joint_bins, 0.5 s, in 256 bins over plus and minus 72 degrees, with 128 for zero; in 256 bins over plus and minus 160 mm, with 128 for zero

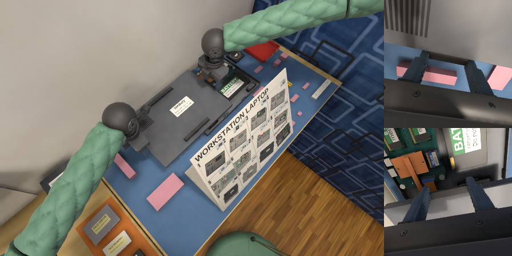R joints 96 61 -119 104 86 -66 134, 728 -423 91, 0 0 -100, -100 2 0, 59. L joints 63 23 -77 98 65 -94 -19, 729 -52 91, 0 -1 -100, -100 1 0, 59. Torso joints 797. Base. Camera 401 -6 793, 31 -29 -90, -71 -70 -2

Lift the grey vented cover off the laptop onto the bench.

125 112 131 133 125 128 149 110 126 148 130 137 131 131 118 109 129 128 128 128
